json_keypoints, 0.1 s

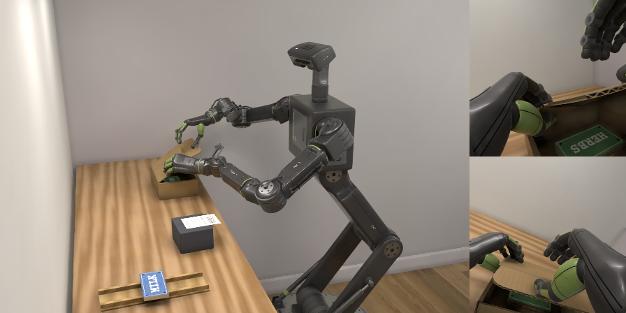R 516 -162 194, 41 26 -87, 91 -5 42, 42, tips 16 21 124, 21 77 125, 4 77 125, -12 78 122, -27 80 109. L 587 -106 111, 43 -67 -60, -80 2 -61, 4, tips 14 -38 124, 21 -56 123, 3 -59 126, -12 -60 121, -27 -56 109. Base. Camera 766 1898 840, -20 -93 -32, -98 22 -2
{"right": {"points": [466.9, -193.6, 298.6, 488.3, -160.6, 181.1, 544.5, -163.5, 206.8], "thumb": [15.7, 20.6, 123.9], "index": [20.6, 77.5, 125.1], "middle": [4.0, 77.4, 125.1], "ring": [-12.4, 78.0, 122.0], "little": [-27.5, 80.0, 109.0]}, "left": {"points": [534.5, -25.1, 182.4, 577.1, -105.9, 103.6, 596.1, -106.4, 118.1], "thumb": [14.5, -38.4, 123.6], "index": [21.1, -55.7, 123.4], "middle": [2.9, -59.2, 125.9], "ring": [-12.2, -60.1, 121.3], "little": [-27.2, -55.7, 109.1]}, "base": [0.0, 0.0, 0.000]}

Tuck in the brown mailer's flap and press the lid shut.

{"right": {"points": [463.9, -193.6, 268.8, 482.5, -160.6, 150.1, 543.2, -163.7, 177.5], "thumb": [15.4, 15.6, 124.4], "index": [20.6, 77.6, 125.1], "middle": [4.1, 77.6, 125.1], "ring": [-12.4, 78.3, 122.0], "little": [-27.5, 79.8, 109.0]}, "left": {"points": [536.8, -25.7, 184.4, 579.7, -107.0, 106.6, 595.9, -107.3, 118.4], "thumb": [26.6, -71.8, 105.3], "index": [20.4, -52.5, 122.5], "middle": [4.1, -44.9, 120.2], "ring": [-11.7, -54.2, 119.3], "little": [-27.3, -55.6, 109.1]}, "base": [0.1, 0.1, 0.000]}
